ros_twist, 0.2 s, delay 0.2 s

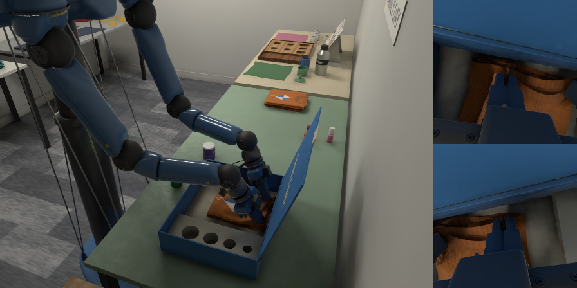R 638 -64 51, 44 20 -87, 0 -97 -23, 5. L 631 56 51, 44 -20 -88, 0 -97 22, 4. Base. Camera 791 -850 881, -31 78 -55, 93 36 -1

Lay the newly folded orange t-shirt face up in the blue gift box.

right_twist: {linear: {x: 0.005, y: -0.002, z: -0.012}, angular: {x: 0.00, y: 0.00, z: 0.00}}
right_gripper: {position: 0.005}
left_twist: {linear: {x: 0.011, y: 0.001, z: -0.008}, angular: {x: 0.00, y: 0.00, z: 0.00}}
left_gripper: {position: 0.000}
cmd_vel: {linear: {x: 0.000, y: 0.000}, angular: {z: 0.00}}
